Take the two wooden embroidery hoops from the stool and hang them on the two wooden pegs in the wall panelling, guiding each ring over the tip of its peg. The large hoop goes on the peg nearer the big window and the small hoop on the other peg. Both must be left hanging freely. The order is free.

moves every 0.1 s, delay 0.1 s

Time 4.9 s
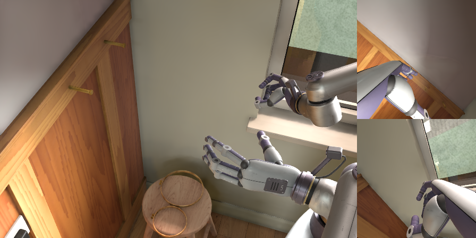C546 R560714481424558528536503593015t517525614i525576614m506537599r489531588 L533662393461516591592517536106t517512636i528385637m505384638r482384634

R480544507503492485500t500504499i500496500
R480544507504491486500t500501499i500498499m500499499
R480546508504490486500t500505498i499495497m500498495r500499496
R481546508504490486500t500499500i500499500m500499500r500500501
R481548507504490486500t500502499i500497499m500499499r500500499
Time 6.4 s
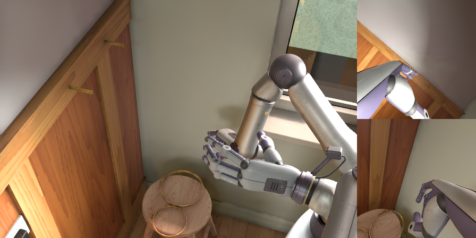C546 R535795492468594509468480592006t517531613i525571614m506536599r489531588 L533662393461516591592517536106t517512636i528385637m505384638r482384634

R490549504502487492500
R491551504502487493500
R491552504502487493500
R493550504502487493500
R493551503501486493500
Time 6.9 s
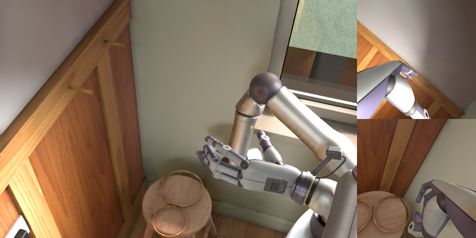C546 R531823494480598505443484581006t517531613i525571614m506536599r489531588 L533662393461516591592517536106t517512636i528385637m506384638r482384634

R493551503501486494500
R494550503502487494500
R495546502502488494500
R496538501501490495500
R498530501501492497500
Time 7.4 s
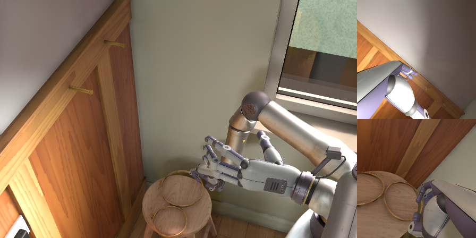C546 R528850495492600504423491563006t517531613i525571614m505536599r489531588 L533662393461516591592517536106t517512636i528385637m506384638r482384634

R499521501500494498500
R499512501500496499500
hold
R500500500
hold
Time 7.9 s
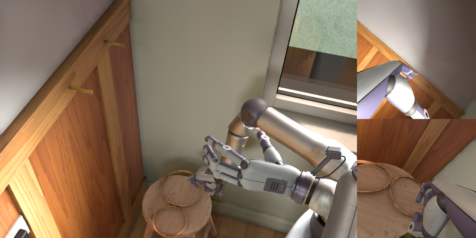C546 R527858496494600504418493557006t517531613i525571614m505536599r489531588 L533662393461516591592517536106t517512636i528385637m505384638r482384634

hold
R500503499
R500508499
R501514499
R501519499
R500518499
R500514499
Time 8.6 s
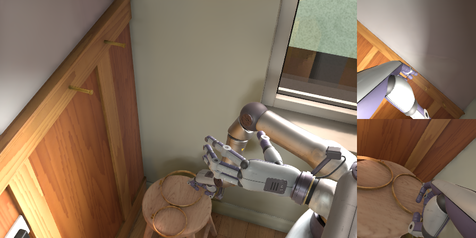C546 R528864495494600504418493557006t517531613i525571614m506536599r489531588 L533662393461516591592517536106t517512636i528385637m506384638r482384634

R500508500
hold
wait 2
R500501500
R500504500
R500505500
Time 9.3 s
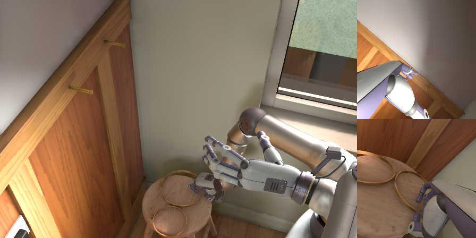C546 R528868495494600504418493557006t517531613i525571614m505536599r489531588 L533662393461516591592517536106t517512636i528385637m505384638r482384634

R500505500
R500505500
R500505500
R500505500
R500500500
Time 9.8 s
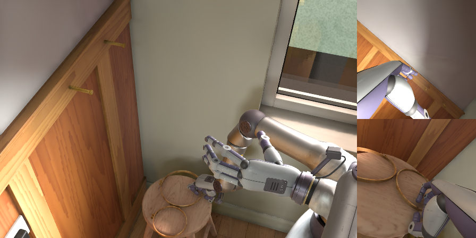C546 R528871495494600504418493557006t517531613i525571614m506536599r489531588 L533662393461516591592517536106t517512636i528385637m505384638r482384634

hold
hold
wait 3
Rt500501500i500499500
Rt500505500i500495500
hold
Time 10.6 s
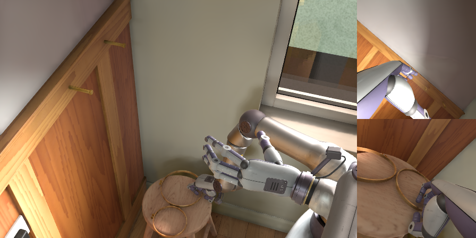C546 R528871495494600504418493557006t517531613i525570614m506536599r489531588 L533662393461516591592517536106t517512636i528385637m506384638r482384634

Ri500495500
R500500500t500503500i499495500
Ri500495500
Rt500502500i500495500
Rt500503500i500495500
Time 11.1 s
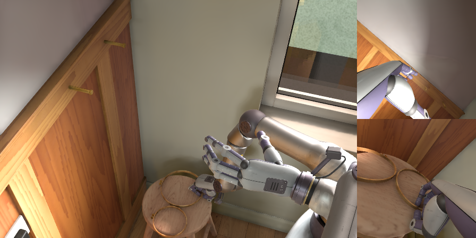C546 R528871495494600504418493557000t517537613i524562614m505536599r489531588 L533662393461516591592517536106t517512636i528385637m505384638r482384634

Rt500504500i500495500
Rt500504500i500496500
Rt500504500i500497500
Rt500500499i500499499
R500499500t501505496i500493495m500499496r500499497
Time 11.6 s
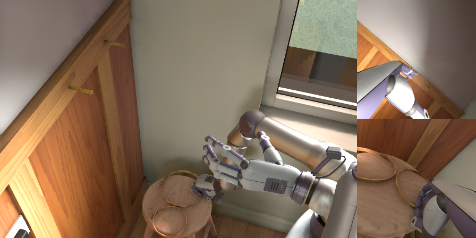C546 R528871495494600504418493557000t517541614i524557615m506536599r489531588 L533662393461516591592517536106t517512636i528385637m505384638r482384634

R500496500t502511492i499489490m500498495r500498495
R500492500t502514491i499487489m500498495
R500489500m500498495r500499495
R500486500t502515491i499487490m500498495r500499495
R500484500m500498495r500499495
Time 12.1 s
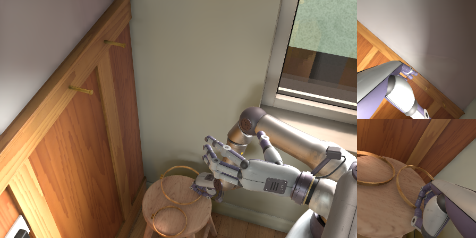C546 R528867495494600504418493557000t517542613i523555613m505534592r489529582 L533662393461516591592517536106t517512636i528385637m506384638r482384634

R500482500m500498495r500499495
R500488500m500499495r500499495
R500495500m500499495r500499495
R500499500m500499495r500500495
hold
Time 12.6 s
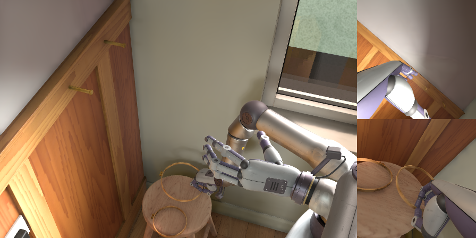C546 R528861495494600504418493557000t517542613i523555614m506531584r489527574 L533662393461516591592517536106t517512636i528385637m505384638r482384634

Rm500500496r500500497
hold
R499498500
R496490502501500502500
R492480503503499505500
R487469504504498508500
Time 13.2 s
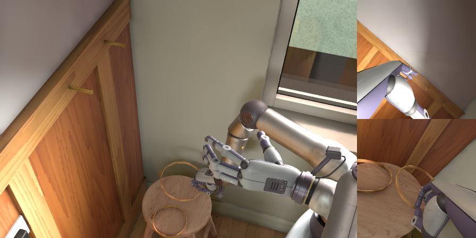C546 R527859495493600504418492557000t517542613i523555614m506531579r489527570 L533662393461516591592517536106t517512636i528385637m506384638r482384634

R484460506505498510500
R483454507506498512500
R482453507506498513500
R482452507506497513500
R482453507506497513500
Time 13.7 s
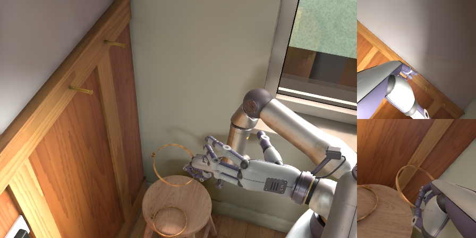C546 R518837499474595514420470552000t517542613i523555614m505531579r489527570 L533662393461516591592517536106t517512636i528385637m505384638r482384634

R482452507506498513500
R482452507506498513500
R482454507506497513500
R482453507506497514500
R482453507506497514500
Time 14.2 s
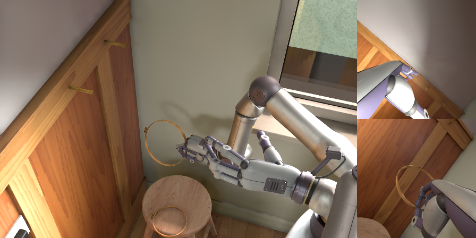C546 R508812503453585523427448544000t517542613i523555614m505531579r489527570 L533662393461516591592517536106t517512636i528385637m506384638r482384634

R482453507506497514500
R482453507506497514500
R483453508506497513500
R482453508507498513500
R482454507506498514500
